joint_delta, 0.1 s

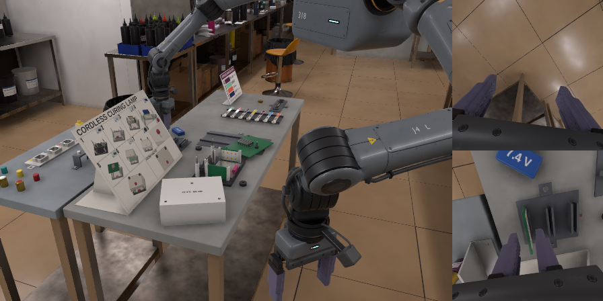R joints 55 68 -101 63 -44 7 44, 360 -618 78, 0 -1 -100, -71 70 0, 27. L joints 21 58 -32 92 -83 -29 14, 400 429 166, 0 0 -100, 100 0 0, 94. Torso joints 614. Base. Camera 739 842 693, -37 -82 -44, -91 42 0

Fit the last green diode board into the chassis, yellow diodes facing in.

R475469499454523515499500 L500500500500500500500500
